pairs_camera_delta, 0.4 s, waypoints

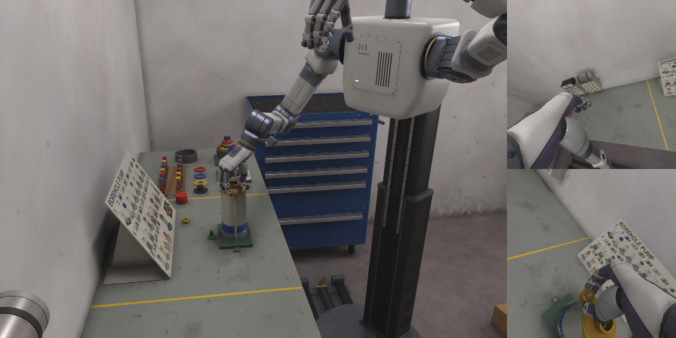R -60 66 1353, 2 93 38, -86 21 -47, 20, tips 15 29 124, 24 64 126, 6 63 125, -10 41 58, -21 41 52. L 148 -254 839, 1 92 39, 79 -24 56, 96, tips 15 12 123, 21 -106 124, 4 -106 125, -13 -107 122, -28 -104 102. Base. Camera 1589, -1 -92 -39

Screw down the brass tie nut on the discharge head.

R: position x=-1 y=+0 z=-1 rotation rx=+1.0 ry=+36.9 rz=+15.7 grip=-15 thumb thumb_x=+2 thumb_y=+10 thumb_z=-2 index index_x=-1 index_y=-5 index_z=-1 middle middle_x=+0 middle_y=-3 middle_z=-1 ring ring_x=-1 ring_y=+1 ring_z=-1 little little_x=+0 little_y=+1 little_z=-1 | L: position x=-1 y=+1 z=+0 | base forward=+0 left=+0 turn_left=+0.0
